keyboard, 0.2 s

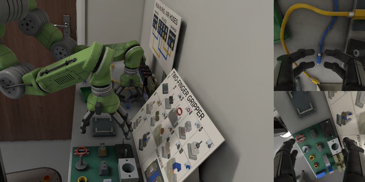R -44 506 634, 12 99 9, 97 -10 -20, 126, tips 18 -74 147, 18 74 147, -18 74 147, -18 -74 147. L 21 619 999, 0 100 0, 99 0 16, 22, tips 19 19 130, 18 -19 131, -18 -19 131, -18 19 131. Base. Camera 642, 5 49 87, 99 -10 0

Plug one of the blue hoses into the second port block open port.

L> d1 f10 e4 x1
